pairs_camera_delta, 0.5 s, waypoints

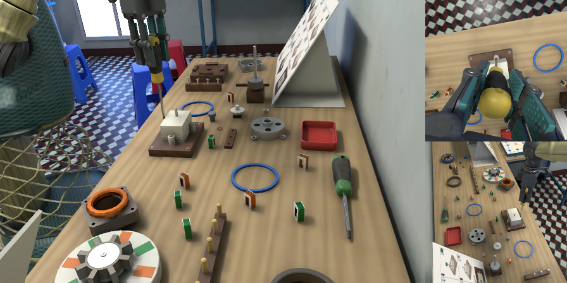R -131 -189 763, 9 87 49, 61 -44 66, 31. Camera 423, -8 -86 -51

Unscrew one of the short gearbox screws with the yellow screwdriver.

position x=-2 y=+3 z=-3 rotation rx=-4.9 ry=-56.2 rz=-33.4 grip=-9
